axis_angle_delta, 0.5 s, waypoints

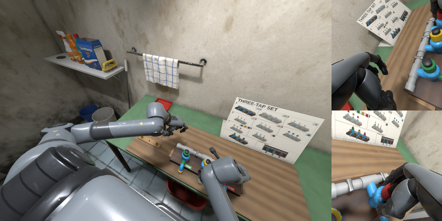R 414 -150 107, 0 0 -100, 62 -78 0, 38, tips 16 18 124, 26 73 125, 6 72 125, -13 40 67. L 464 162 180, 1 0 -100, -81 58 -1, 22, tips 17 -20 108, 26 -73 109, 6 -44 75, -13 -40 66. Base. Camera 121 40 701, 63 35 -69, 48 -88 0

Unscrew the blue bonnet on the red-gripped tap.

right position: 0.0 0.0 -0.6; rotation: 0.01 0.01 1.00 0.3; gripper: 2.1; thumb: 0.2 1.4 -0.2; index: -0.1 -0.6 -0.1; middle: 0.0 -0.6 -0.1; ring: 0.0 0.0 -0.5
left position: 0.1 0.0 -0.1; gripper: 2.2; thumb: 0.0 0.0 0.0; index: 0.0 0.0 0.0; middle: 0.0 0.0 0.0; ring: 0.0 0.0 0.0
base: 0.0 0.0 0.0
